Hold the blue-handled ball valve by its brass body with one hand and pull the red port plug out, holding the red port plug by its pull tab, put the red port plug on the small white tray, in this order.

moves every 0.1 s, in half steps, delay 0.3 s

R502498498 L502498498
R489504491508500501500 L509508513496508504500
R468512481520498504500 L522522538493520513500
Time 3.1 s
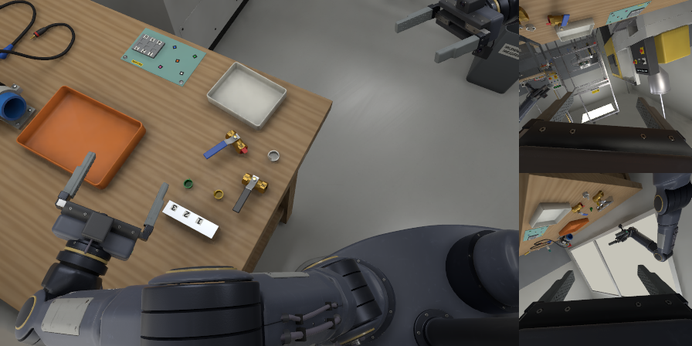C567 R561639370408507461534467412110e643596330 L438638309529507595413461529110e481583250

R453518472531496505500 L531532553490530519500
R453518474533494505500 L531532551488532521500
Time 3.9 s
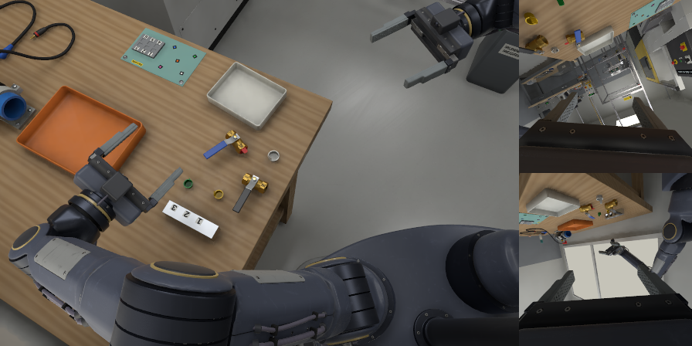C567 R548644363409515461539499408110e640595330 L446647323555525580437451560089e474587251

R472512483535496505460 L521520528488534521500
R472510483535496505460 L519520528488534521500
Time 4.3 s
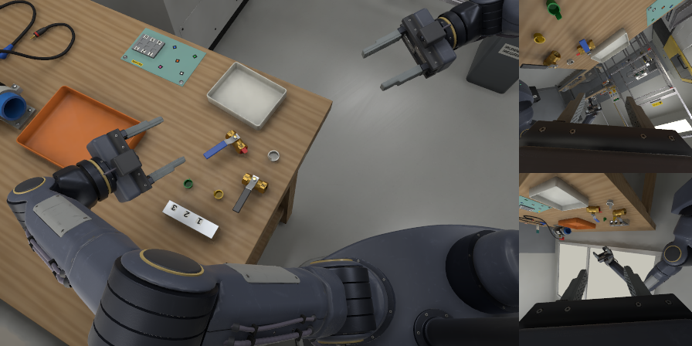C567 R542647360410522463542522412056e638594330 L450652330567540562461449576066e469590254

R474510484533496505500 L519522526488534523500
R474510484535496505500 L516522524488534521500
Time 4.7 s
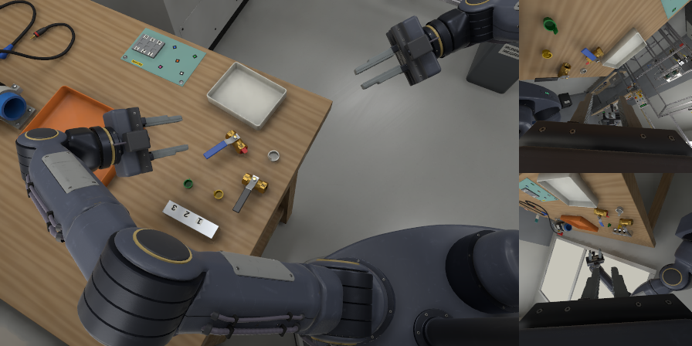C567 R536649357410527466543543421020e636594329 L454656336572556542487451586044e464594259

R474510484533496505500 L516520524490532521500
R475510486535496505500 L516522524488532521500
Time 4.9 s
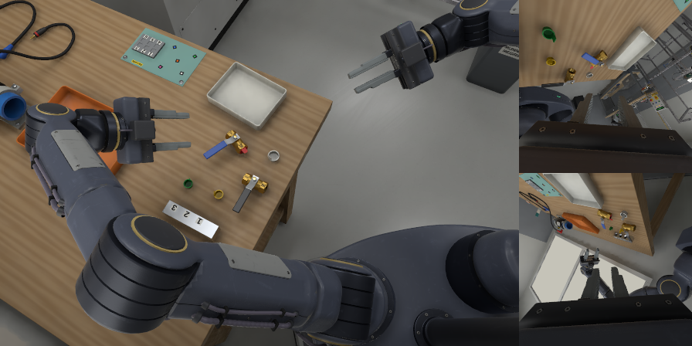C567 R532651356410530469544555429020e635593329 L455660339572564527505456589044e461597265

R472512485533496505500 L515522527488534521500
R470512485533496505500 L515524527488534521500
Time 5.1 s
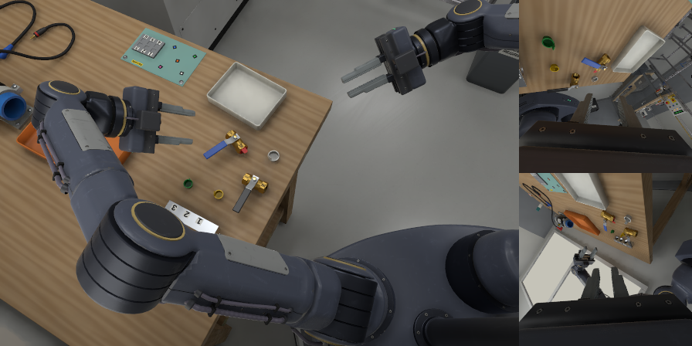C567 R530652354410532470544562434020e635593329 L456661341570568520516458590044e460598268

R470512485533496505500 L515524529488534521500
R470510483535496505500 L515524529488532521500
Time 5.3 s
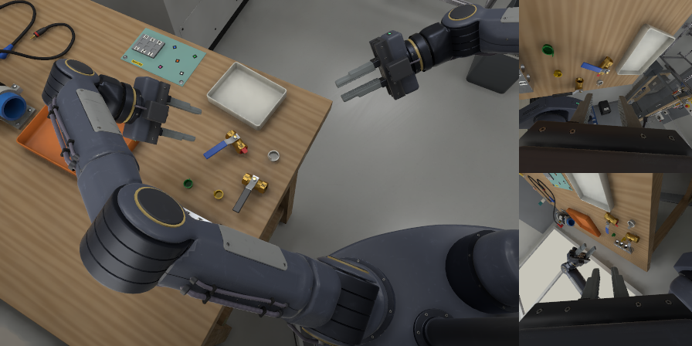C567 R527653353410534473544570443020e634593329 L458664344567574509529464589044e459600272

R470510483533496505500 L515526529488532521500e502526560
R468512483533496505500 L515528531488534523500e506528562
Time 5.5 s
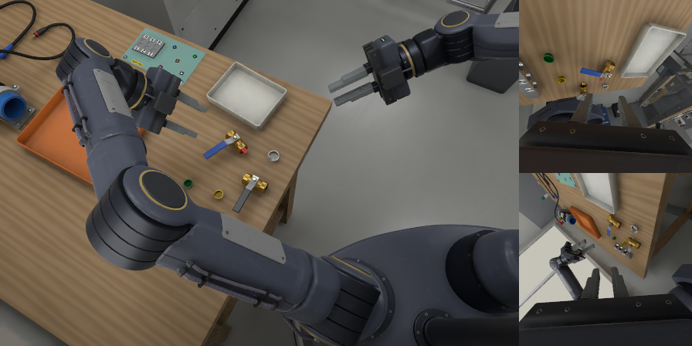C567 R523654352410536475543577452020e633593330 L459666347561579497542470586044e458602278

R464514481535496505500 L515532533490534523500
R462514482533496505500 L519536534490532521500
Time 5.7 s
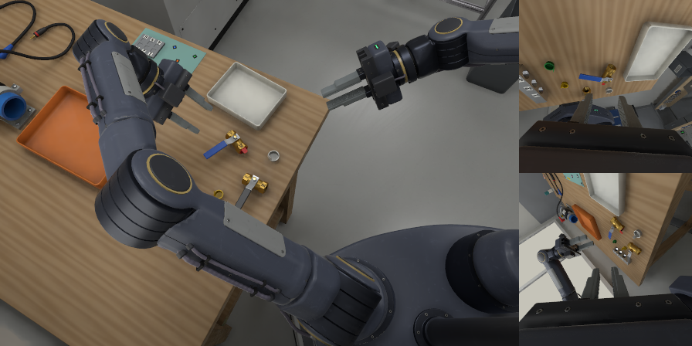C567 R520655350410537478543582463020e632593330 L460669350555583487553477581044e459604285

R458516478533496505500 L521546530490530519500
R456518478531496505500 L524554524490526517500
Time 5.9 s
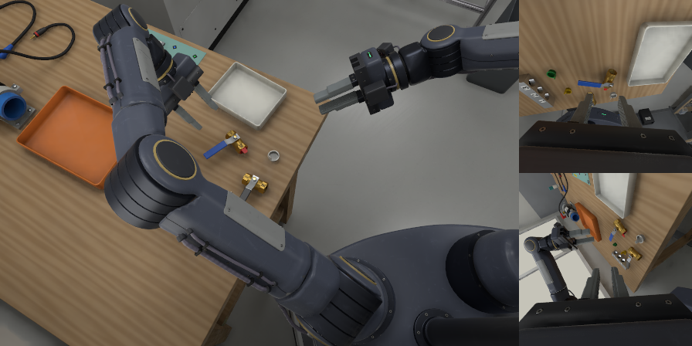C567 R516657349409538481542587473020e631594332 L462672353545586478565485575044e459607291

R464514483522498504500 L519546514493518511500
L513522505
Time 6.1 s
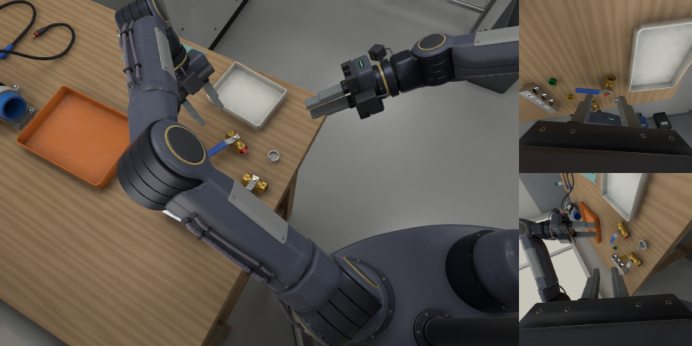C567 R512659347409538484541590484020e630595333 L463676357536588470573493567044e461610298

R500500496504500500500
hold
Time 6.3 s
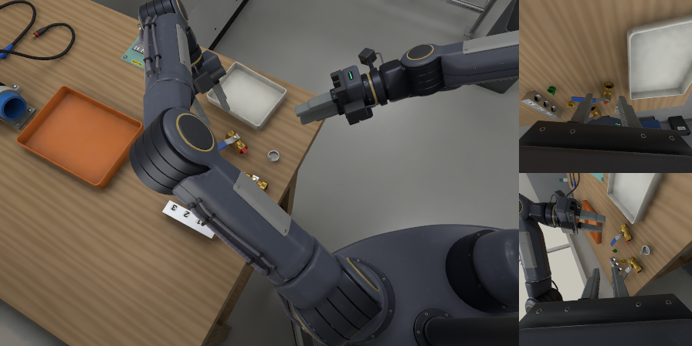C567 R507661345409539487539592494020e628598337 L466682359528589464579499561044e463613304

R502498498
hold
